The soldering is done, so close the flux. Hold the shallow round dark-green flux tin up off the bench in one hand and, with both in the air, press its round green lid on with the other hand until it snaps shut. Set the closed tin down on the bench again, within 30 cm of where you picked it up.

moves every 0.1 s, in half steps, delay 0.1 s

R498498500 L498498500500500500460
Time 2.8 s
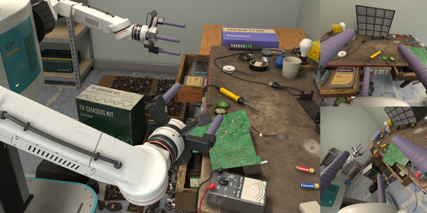C531 R519605419541507591591497459116e406554368 L523627586597510477481467407116e379608653

L500500500502500502460
L502502498504498506460
L508508490508500510463
L516516480514504514500
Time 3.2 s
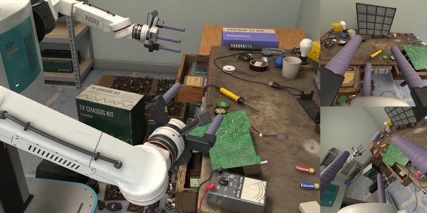C531 R519605419541507591591497459116e406554368 L524628586596514477483468407072e380606654

L522524476520508518500
L524528472526510518500
L524526470526514518500
L522524470526518516500
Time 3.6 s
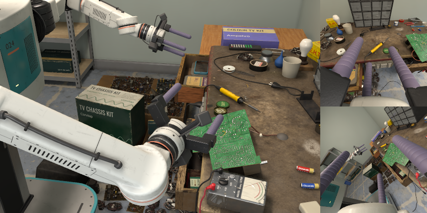C531 R519605419541507591591497459116e406554368 L529634580592530475480482404072e391599655

L520524474526518512500
L520522474526520510500
L518520474528522510500
L518518476526524508500
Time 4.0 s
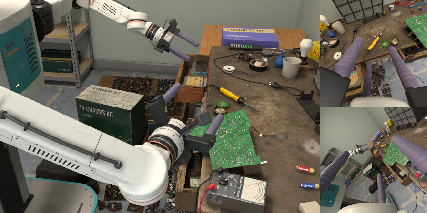C531 R519605419541507591591497459116e406554368 L534639574585544469466499406072e402596654

L518518476524524506500
L516518478524526504500
L514516478524528502500
L516516478522528502500
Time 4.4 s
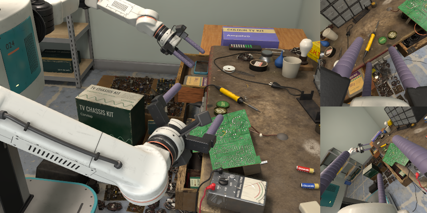C531 R519605419541507591591497459116e406554368 L538644569576554463449514415072e412596653

L516518478522528502500
L516518478520530500500
L514518478516530500500
L514518478514530500500
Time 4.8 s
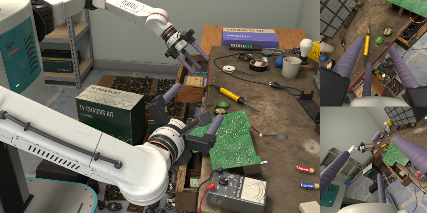C531 R519605419541507591591497459116e406554368 L542648564566560456432525432072e420597650

L514518478514530500500
L514516478512530498500
L514516478508532498500
L514518478504532498500
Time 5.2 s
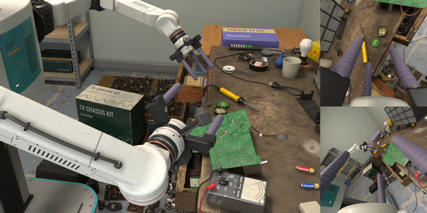C531 R519605419541507591591497459116e406554368 L546652559556564447418531452072e428597647

L514518478502530496500
L512518478502530496500
L512518478500530496500e540524476
L514518478498530494500e542524474
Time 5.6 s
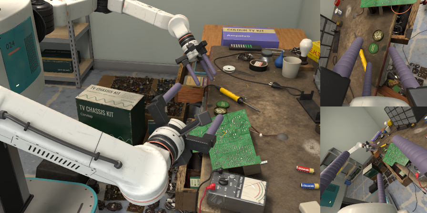C531 R519605419541507591591497459116e406554368 L549657554543564437410533473072e436599643

L514522478498532494500e544524470
L516520476496532492500
L514522474494530492500
L514520476496528492500
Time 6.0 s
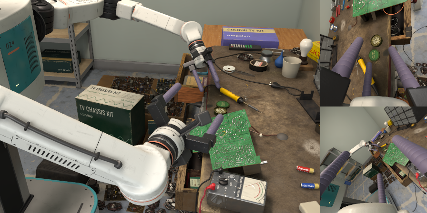C531 R519605419541507591591497459116e406554368 L552661549531562428407536491072e444604637

L510516482496522494500
L506508490498514496500
L500504496500506498500
L500500498500502498500
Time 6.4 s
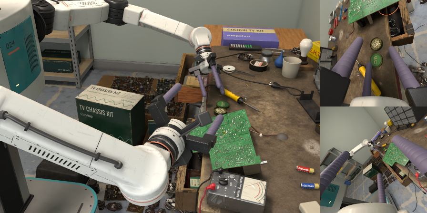C531 R519605419541507591591497459116e406554368 L555665545521558421408540505072e451608631

hold
hold
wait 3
L496496500
hold
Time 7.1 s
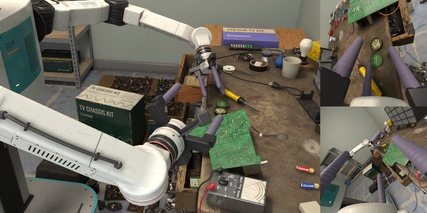C531 R519605419541507591591497459116e406554368 L555665545520558421409541506072e452609630

hold
hold
L500502492
L504506482
L508514466
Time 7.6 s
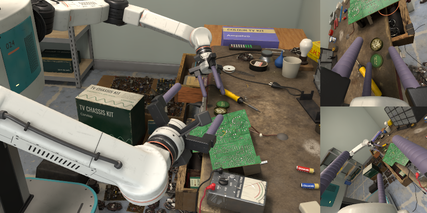C531 R519605419541507591591497459116e406554368 L555665545521558421409541506072e452609630

L512520454
L514524450
L512524456
L506522468
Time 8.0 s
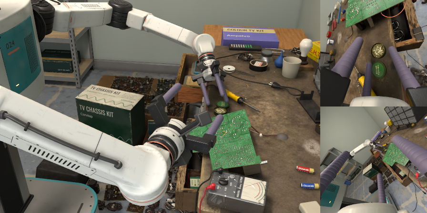C531 R519605419541507591591497459116e406554368 L557669537520558421409540506072e457611625

L504520482498500498500
L502514490
L500510492500500500500
hold
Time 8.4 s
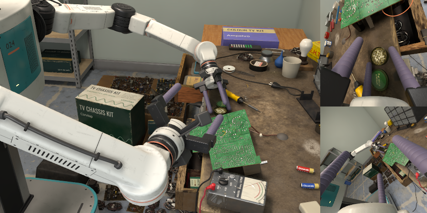C531 R519605419541507591591497459116e406554368 L559675530520557420409541506072e459614621

L498502500
hold
hold
L498502500500500500490
L498502500500500500490
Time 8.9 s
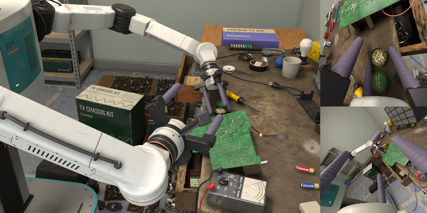C531 R519605419541507591591497459116e406554368 L559676530520557421409541506072e460615621

L498502500500500500490
L500498500500500500490
hold
hold
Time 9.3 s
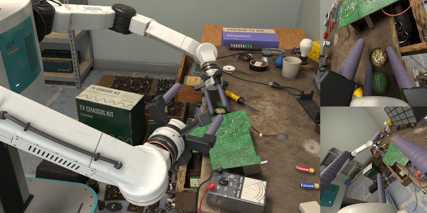C531 R519605419541507591591497459116e406554368 L559676530520558421409541506060e460615621

hold
hold
hold
L498496500500500500490
hold
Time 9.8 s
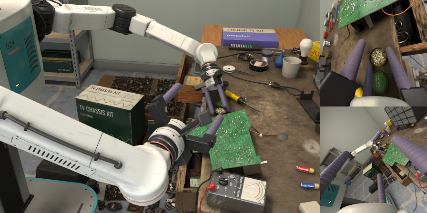C531 R519605419541507591591497459116e406554368 L559676530520558421409541506058e460615621

hold
hold
R496498512506498498460 L498488500
R494496526512496498460 L498476500
R492496538518496498460 L498458502
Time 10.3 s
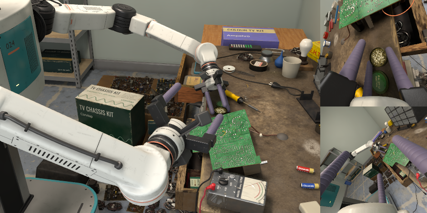C531 R519605420540505591592497460116e406555367 L559675529520558421409541506058e460614621

R488494548524494496460 L496440500
R487494558530492496473 L492424496
R487492566534492496500 L488414494500498500500
R487494570536492496500 L484410494500496500500
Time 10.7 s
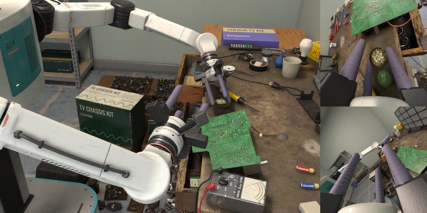C531 R517604430536488593593502464062e409562366 L559663529520558421409541506058e459609623

R487492568536492496500 L480410492500496500500
R485494568534490494500 L474414488500494500500
R485494566534490494500e554550520 L466418484498492500500
R487494566536490496500e554552524 L460420480498490500500
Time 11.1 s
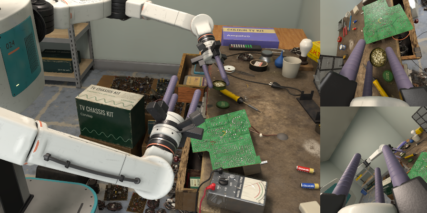C531 R515603445529463588596507472062e417572366 L555644527524558422409541502058e455601628

R487494568536492496500e556558528 L456422478500490500500
R485494566536492496500 L452426476500490500500
R487496564536492494500 L450428476500488500500
R487496562536490494500 L450430476500488500500
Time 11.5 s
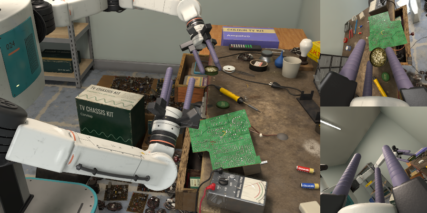C531 R512602460521439577598510481062e428584371 L545628523530558424409541495058e450594634

R487496562536490496500 L450428474500488500500
R487496564534492496500 L450428474500488500500
R487498564534492496500e551572564 L450428474500488500500
R487498562536490496500e547572570 L450430476500486502500
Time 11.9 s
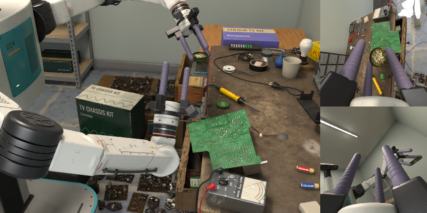C531 R510602475513420559599510490062e440599381 L535612518538558427410541486058e445588637

R487498560536490496500 L450430476500486502500
R487498560536490496500 L448432474500488500500
R487498560536492496500 L444434472500488500500
R487500560534492496500 L438448469500490500500
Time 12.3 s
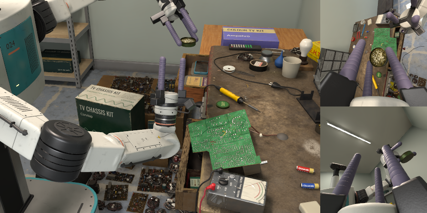C531 R508601489506407536600507501062e449616397 L524597513545558432412541477058e444582637

R487500560534492496500 L432468465500494500500
R488500552530492496500e511560596 L436496467500496500500
R490502544526492498500e505548584 L448518474
R492500532520494498500 L470522484
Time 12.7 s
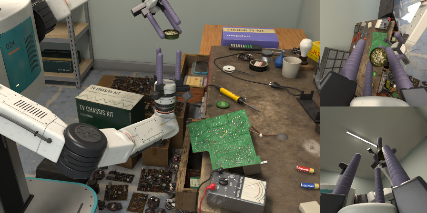C531 R505602502501401511600502508062e452631418 L510591506549558435413541471058e444577636

R494500522514496498500 L488518492
R496498510 L496510496
R496498502502500500500 L496504496
hold
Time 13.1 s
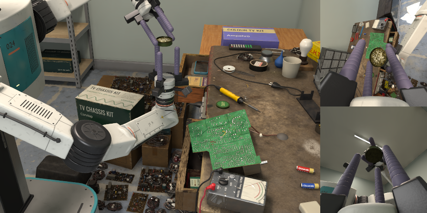C531 R504602507500400500599500511062e452637429 L507595504549558435413540471058e444578636

hold
L498498500
hold
hold
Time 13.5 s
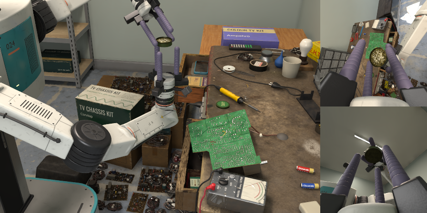C531 R504602507500400500599500511062e452637429 L507595504549558435413540471058e444578636

hold
R496496498 L498498496
R494496498
hold
hold
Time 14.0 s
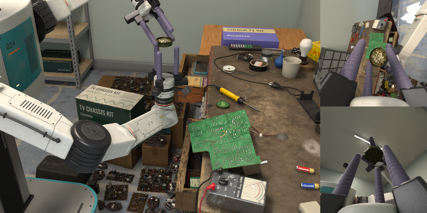C531 R504602507500400500599500511062e452637428 L507595504549558435413540471058e444578636

hold
L498506498
L498514496498500498500
L498514496
L496510498
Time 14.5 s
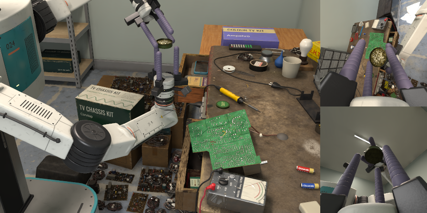C531 R504602507500400500599500511062e452637428 L507597504549557434413541471058e444578636

L496506498
hold
hold
hold
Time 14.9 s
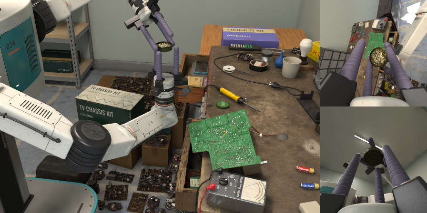C531 R504602507500400500599500511062e452637428 L507599504549557434413541471058e443579637

R498498498500500500479
hold
hold
hold
hold
